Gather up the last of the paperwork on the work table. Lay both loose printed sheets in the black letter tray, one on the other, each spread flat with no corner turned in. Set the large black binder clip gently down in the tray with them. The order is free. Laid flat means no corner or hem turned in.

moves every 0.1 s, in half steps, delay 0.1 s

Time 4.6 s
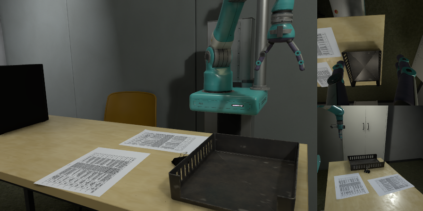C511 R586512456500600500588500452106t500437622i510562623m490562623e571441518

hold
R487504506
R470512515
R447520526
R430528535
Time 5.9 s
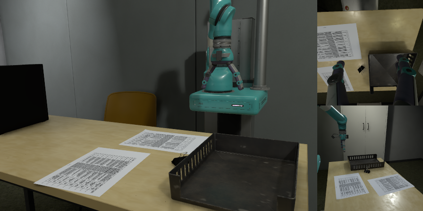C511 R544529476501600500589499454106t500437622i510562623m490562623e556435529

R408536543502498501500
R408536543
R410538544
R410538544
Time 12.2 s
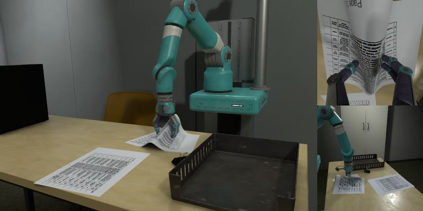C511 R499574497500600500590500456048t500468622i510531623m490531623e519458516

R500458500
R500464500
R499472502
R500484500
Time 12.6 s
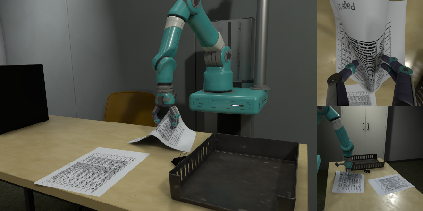C511 R499565497500600500590500456048t500468622i510531623m490531623e523452520

R500494500
hold
hold
Rt500507500i500493500m500493500
hold
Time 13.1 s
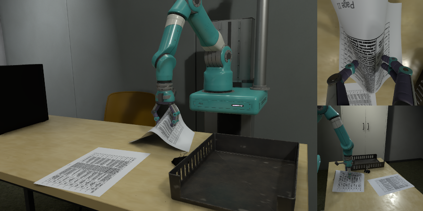C511 R499564497500600500590500456048t500468622i510531623m490531623e524451521

hold
hold
hold
hold
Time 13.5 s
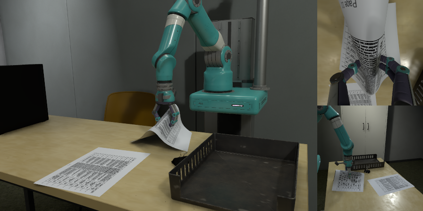C511 R499564497500600500590500456036t500475622i510525623m490524623e524451521

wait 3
R500484500
R500466500
R501448498
R503434495500502500500
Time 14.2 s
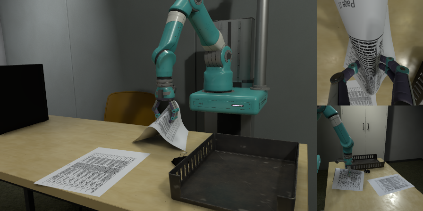C511 R499559497500600500590500456035t500475622i510524623m490524623e525449522

R509422482500514500500
R518416467500526500500
R525424455500532500500
R530438448500536500500
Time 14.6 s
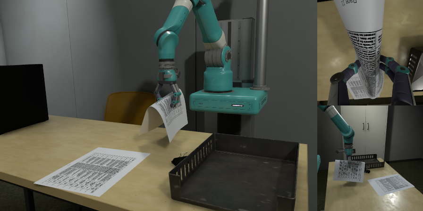C511 R501542492499600500584500445035t500475622i510524623m490524623e533442528

R530456443498538499500
R531470442498536499500
R532482440498536499500
R534490441497536498500
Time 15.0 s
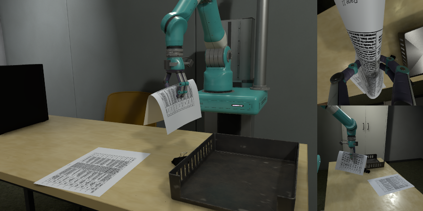C511 R508533480499600499566500425035t500475622i510524623m490524623e539440526

R533496443497536498500
R530498443497536498500
R529500445497538498500
R529498445496538500500
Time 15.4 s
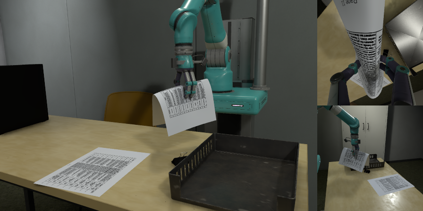C511 R515532468500600498543498410035t500475622i510524623m490524623e541443520

R531498446496536500500
R531498446497536498500
R531498446497536498500
R532500444497536498500
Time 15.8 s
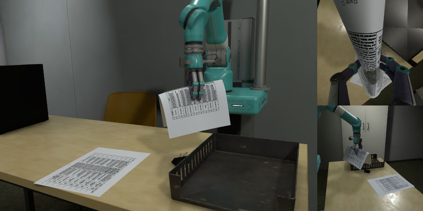C511 R521532456500600496517496402035t500475622i510524623m490524623e543446514

R532500444497536498500
R531498442497536498500
R532498440497538498500
R534498436495538497500
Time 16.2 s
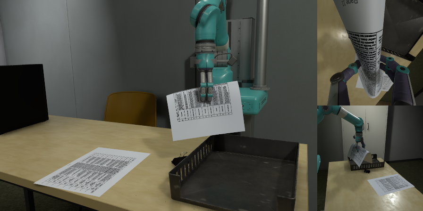C511 R528532444499600494490494401035t500475622i510524623m490524623e546451507

R537498431495536497500
R539498428497536498500
R544498419497534498500
R545502415495530497500
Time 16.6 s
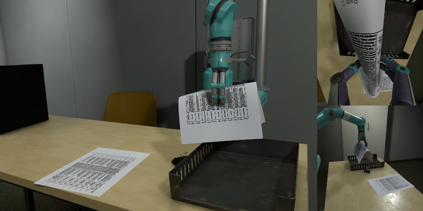C511 R537531429499600492463493407035t500475622i510524623m490524623e549461498

R542522423494520499500
R534544436493508500500
R518564462496502500500
R506574483500500500500
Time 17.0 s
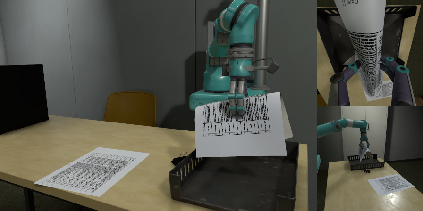C511 R545538414499599490452490413035t500475622i510524623m490524623e553482486

R499568495
R498558496
R498544499500500500500
R498532499
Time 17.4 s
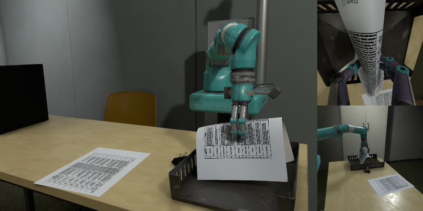C511 R545552413499600490452491413035t500475622i510524623m490524623e553492484

R499516497
hold
R500500500
hold
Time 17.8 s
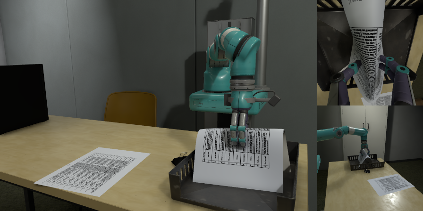C511 R545555413499600491452491413035t500475622i510524623m490524623e553495483

hold
hold
Rt500496500i500504500m500504500
Rt500487500i500512500m500513500
Rt500479500i500520500m500521500
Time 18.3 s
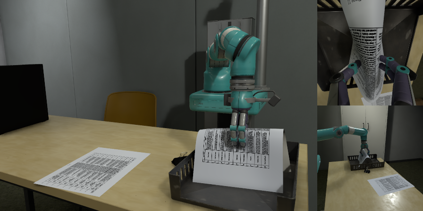C511 R545555413499600490452491413038t500473622i510526623m490525623e553494484

Rt500476500i500526500m500526500
Rt500473500i500528500m500528500
Rt500482500i500518499m500518500
Ri500512498m500511499
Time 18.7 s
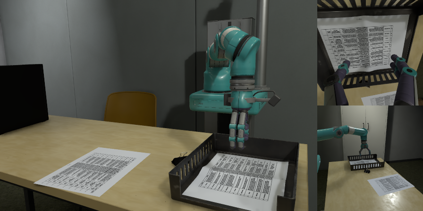C511 R545555413499600490452491413097t500445623i510555624m490555624e553494484

Rt500494499i500505499m500504499
Rt500497500
Rm500502500
hold
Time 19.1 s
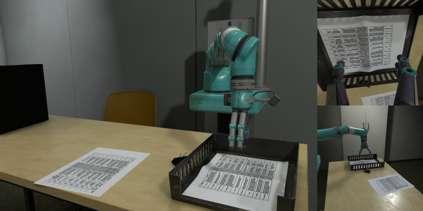C511 R545555413499600490452491413106t500436622i510563623m490562623e553494484

R495500501
R476498509
R454498519497498501500
R428496529493498503500
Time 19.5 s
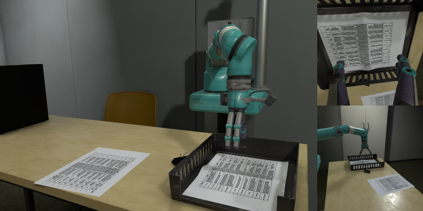C511 R542555414499600490452491413106t500436623i510563623m490563623e552492484

R410496536492498505500
R402496541490498505500
R400496542490496505500
R400494542489496507500
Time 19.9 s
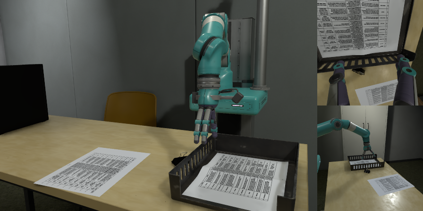C511 R522554422496599483454483413106t500436623i510563623m490563623e543478490

R398496541489496507500
R398496541488496509500
R398496541488496509500
R398496541488496509500
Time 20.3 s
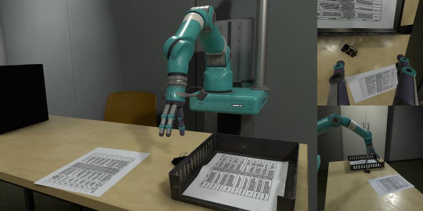C511 R500553430491596474458473413106t500436623i510563623m490563623e533470497

R398496541489498507500
R398496541489498507500
R398496541490496508500
R400496542490496508500
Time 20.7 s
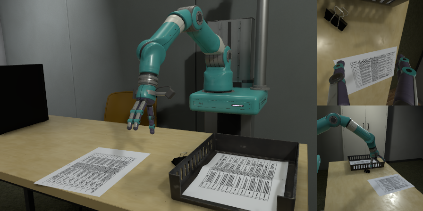C511 R478552439487593466462463415106t500436623i510563623m490563623e523469504

R403496539491498506500
R413496536492498505500
R426498530495498504500
R443498521498500503500
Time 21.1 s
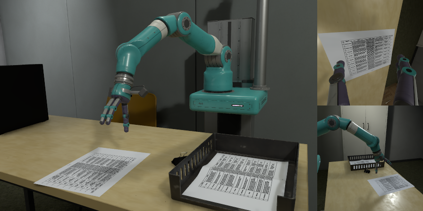C511 R459552447484590460465457417106t500436623i510563623m490563623e513473510

R460498516
R479500508499500502500
R490500505
hold
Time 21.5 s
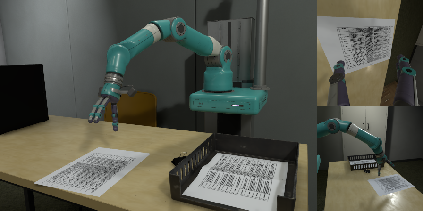C511 R451551449483590459466456417106t500436623i510563623m490563623e508477512

R498500499
hold
hold
R501502498
R498514492
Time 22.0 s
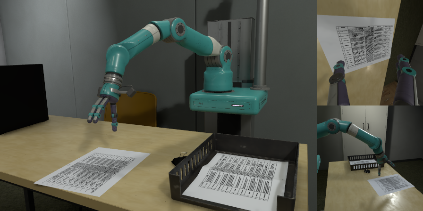C511 R451551449483590459466456417106t500436623i510563623m490563623e508478512

R494530482
R490544475497500501500
R489552472
R490552478
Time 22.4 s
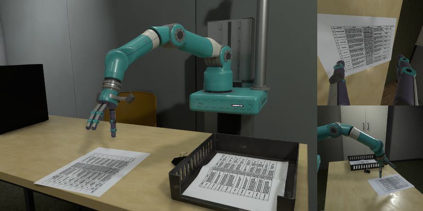C511 R450557446483589459466455417106t500436623i510563623m490563623e507485510

R493550481497502501500
R495544490
R497538493499500502500
R498528496
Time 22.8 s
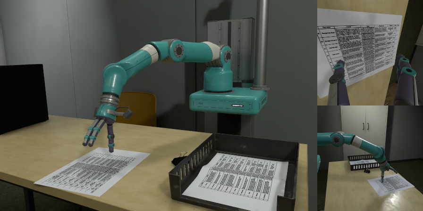C511 R448568442483589457465454418106t500436623i510563623m490563623e505498508

R500520500
R500510500
hold
Rt500499499
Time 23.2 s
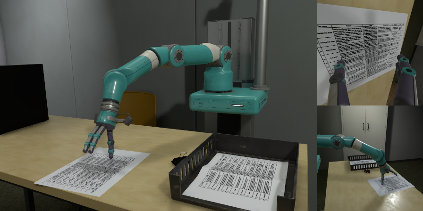C511 R448572442482589457466454418106t500437623i510563623m490563623e505503508

hold
hold
hold
Rt500499499
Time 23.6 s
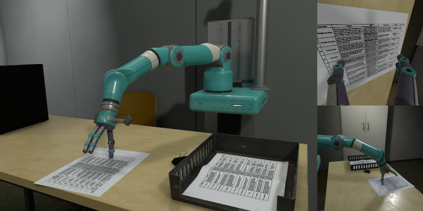C511 R448572442482589458466454418106t500437622i510563623m490563623e505503508

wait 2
R504504509503500499500
R506506520507500497500
R511508528510500495500
R512508533513500494500
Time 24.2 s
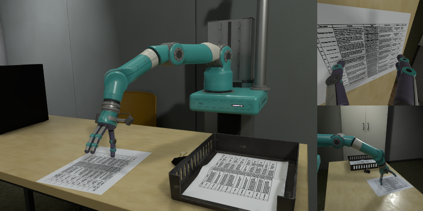C511 R449572445484591461465458416106t500437622i510563623m490563623e505500508

R516510540516500493500t500498500
R518510544516500493500
R519510546519500493500
R518512548520500491500
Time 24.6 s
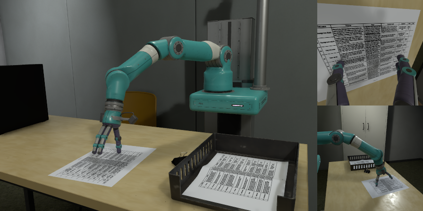C511 R453574454488595472464469412106t500436622i510563623m490563623e505495509

R519512546520500491500
R517512545521500492500
R516514543521500492500
R515514537520500491500
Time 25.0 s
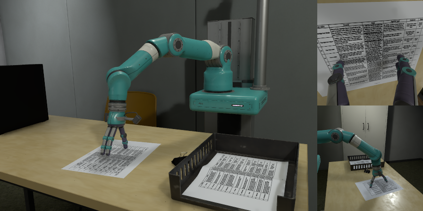C511 R456577464494599486462485409106t500435622i510563623m490563623e505492510

R514512532519500493500t500501500
R510512522516500493500
R506508513510500495500
hold
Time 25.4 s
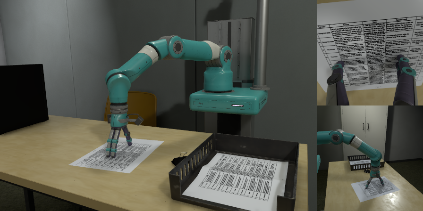C511 R459579470500600499462499408106t500436622i510563623m490563623e505494509

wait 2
Rt500499499i500498500m500499499
Rt500508502i500488503m500490503
Ri500487504m500487504
Rt500510503i500486504m500485504
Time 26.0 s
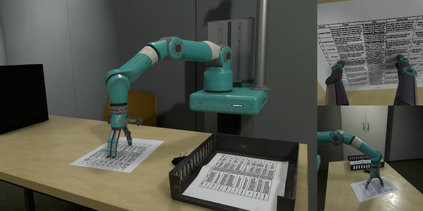C511 R459579470500600500462500408106t500438622i510560624m490561623e505495509

Rt500509503i500488503
Rt500508502i500490502m500490502
Rt500507501i500489501m500490501
Rt500507501i500491501m500491501
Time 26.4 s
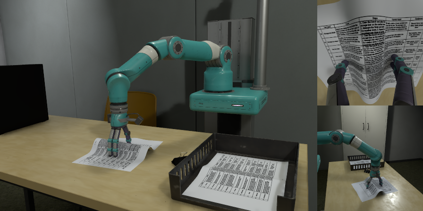C511 R459578470500600499462499408091t500446624i510551626m490551626e505494509

Rt500507500i500492500m500492500
Rt500508500i500492500m500492500
Rt500508500i500492500m500492500
Rt500509500i500491500m500491500
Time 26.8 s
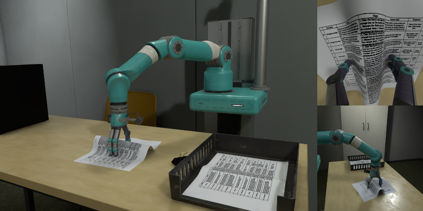C511 R459578470500600499462499408081t500451625i510546626m490546626e505494509

Rt500509499i500492499m500491499
Rt500510499i500492499
Rt500510499i500492499m500492499
Rt500509498i500492498m500492498
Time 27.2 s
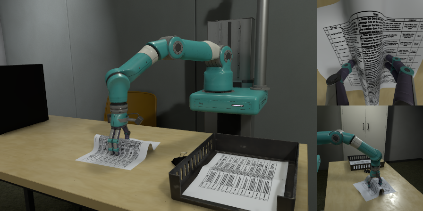C511 R459578470500600499462499408064t500461624i510539625m490539625e505494509

Ri500492499m500492499
Ri500494499m500494499
hold
hold
R500500500
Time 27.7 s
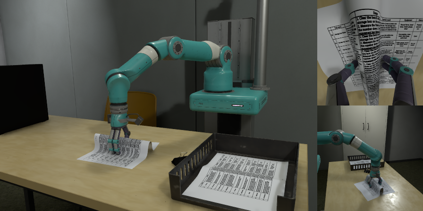C511 R459579470500600499462499408050t500468622i510533623m490532623e505495509

R500496500
R500488500
R500478500
R500468500
R500462500
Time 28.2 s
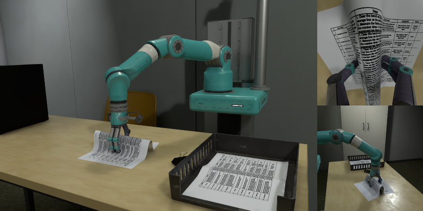C511 R459577470500600500462500408049t500468622i510531623m490531623e505493509

R500458500
R500458500
R500464500
R501470498
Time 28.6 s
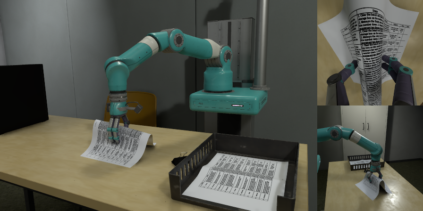C511 R459568470500600500462500408048t500468622i510531623m490531623e506487510

R500484500
R500494500
hold
hold
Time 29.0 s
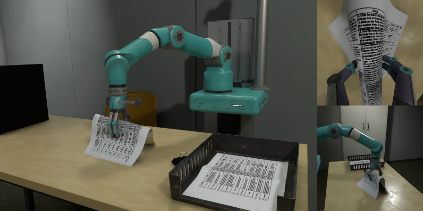C511 R459563470500600500462500408048t500468622i510531623m490531623e506485511

Rt500507500i500492500m500493500
hold
hold
hold
hold
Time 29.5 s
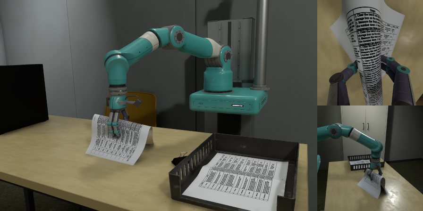C511 R459563470500600500462500408037t500474622i510525623m490525623e506485510

hold
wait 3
R500484500
R500466500
R503444499
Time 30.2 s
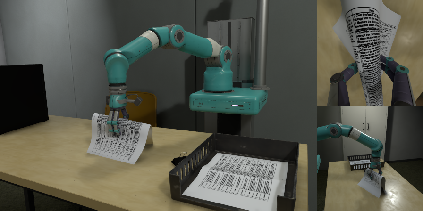C511 R459561470500600500462500408035t500475622i510524623m490524623e507484511

R508428495
R524422484
R541422471500502500500
R557426460500504500500
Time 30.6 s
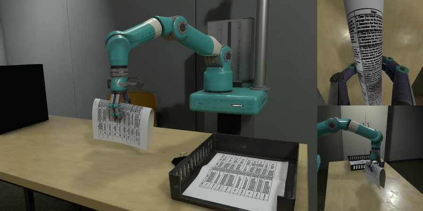C511 R462546468500600500462500408035t500475622i510524623m490524623e509476511

R568436454500504500500
R575452450498504499500
R581464444496504500500
R584480443496504500500
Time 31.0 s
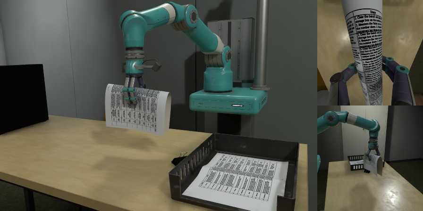C511 R475535459500600499459499409035t500475622i510524623m490524623e518467509

R586490443496506500500
R586496440496506500500
R586498440496504500500
R585498442494504499500
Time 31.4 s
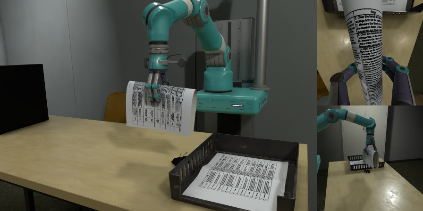C511 R496532445499600496455496411035t500475622i510524623m490524623e528463504

R586498443494506499500
R586496443496506500500
R586498440496504500500
R586498440494504499500
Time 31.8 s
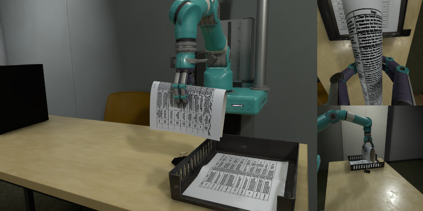C511 R514531433499600492452493413035t500475622i510524623m490524623e537464499

R586498440494504499500
R586498443496502500500
R585502442496502500500
R577518446496502500500
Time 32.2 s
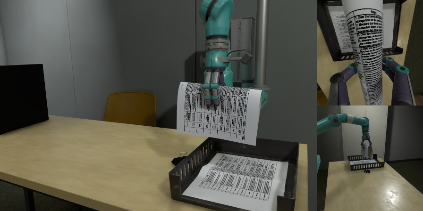C511 R533531420499599489450490414035t500475622i510524623m490524623e546472492

R563540454495500501500
R537564471497500501500
R512578488501500498500
R500574496
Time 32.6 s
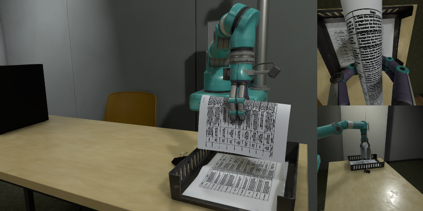C511 R544541412498599487450488414035t500475622i510524623m490524623e553486485

R498562499
R500546500500500500500
R498534499
R498518499
